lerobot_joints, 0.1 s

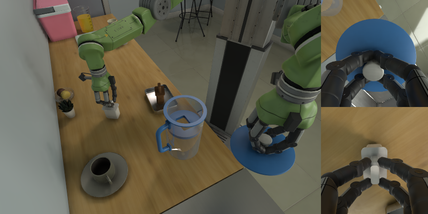R joints 4 35 31 21 147 104 -69, 649 -235 99, 0 0 -100, -84 -54 0, 8, tips 19 -11 146, 18 12 146, -18 13 146, -18 -11 146. L joints 16 22 69 18 55 -141 -22, 595 343 282, 0 0 -100, -50 87 0, 0, tips 19 3 146, 18 -6 146, -18 -5 147, -18 5 146. Torso joints 847. Base. Camera 922 344 657, -50 -49 -71, -67 74 -5
{"right_j1.pos": 3.8, "right_j2.pos": 34.8, "right_j3.pos": 30.8, "right_j4.pos": 20.5, "right_j5.pos": 147.4, "right_j6.pos": 103.8, "right_j7.pos": -69.4, "right_grip.pos": 6, "right_thumb_x.pos": 18.5, "right_thumb_y.pos": -11.5, "right_thumb_z.pos": 145.7, "right_index_x.pos": 18.4, "right_index_y.pos": 12.5, "right_index_z.pos": 145.8, "right_middle_x.pos": -18.4, "right_middle_y.pos": 12.7, "right_middle_z.pos": 145.9, "right_ring_x.pos": -18.4, "right_ring_y.pos": -11.1, "right_ring_z.pos": 145.9, "left_j1.pos": 16.0, "left_j2.pos": 21.9, "left_j3.pos": 69.4, "left_j4.pos": 18.2, "left_j5.pos": 54.7, "left_j6.pos": -140.6, "left_j7.pos": -21.5, "left_grip.pos": 0, "left_thumb_x.pos": 18.8, "left_thumb_y.pos": 3.2, "left_thumb_z.pos": 146.1, "left_index_x.pos": 18.4, "left_index_y.pos": -6.4, "left_index_z.pos": 146.2, "left_middle_x.pos": -18.4, "left_middle_y.pos": -4.7, "left_middle_z.pos": 146.7, "left_ring_x.pos": -18.4, "left_ring_y.pos": 4.8, "left_ring_z.pos": 146.5, "t1.pos": 847.5, "forward.pos": 0.0, "left.pos": 0.0, "turn_left.pos": 0.0}

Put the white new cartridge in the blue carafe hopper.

{"right_j1.pos": 3.9, "right_j2.pos": 33.5, "right_j3.pos": 34.7, "right_j4.pos": 20.7, "right_j5.pos": 145.8, "right_j6.pos": 107.7, "right_j7.pos": -70.5, "right_grip.pos": 0, "right_thumb_x.pos": 18.5, "right_thumb_y.pos": 6.1, "right_thumb_z.pos": 137.0, "right_index_x.pos": 18.4, "right_index_y.pos": -14.5, "right_index_z.pos": 131.6, "right_middle_x.pos": -18.4, "right_middle_y.pos": -14.8, "right_middle_z.pos": 131.2, "right_ring_x.pos": -18.4, "right_ring_y.pos": 15.7, "right_ring_z.pos": 131.0, "left_j1.pos": 16.0, "left_j2.pos": 21.8, "left_j3.pos": 69.6, "left_j4.pos": 18.2, "left_j5.pos": 54.8, "left_j6.pos": -140.7, "left_j7.pos": -21.5, "left_grip.pos": 0, "left_thumb_x.pos": 18.8, "left_thumb_y.pos": -17.8, "left_thumb_z.pos": 133.1, "left_index_x.pos": 18.4, "left_index_y.pos": 24.7, "left_index_z.pos": 126.2, "left_middle_x.pos": -18.4, "left_middle_y.pos": 27.3, "left_middle_z.pos": 125.7, "left_ring_x.pos": -18.4, "left_ring_y.pos": -26.2, "left_ring_z.pos": 126.5, "t1.pos": 847.6, "forward.pos": 0.0, "left.pos": -0.1, "turn_left.pos": 0.0}
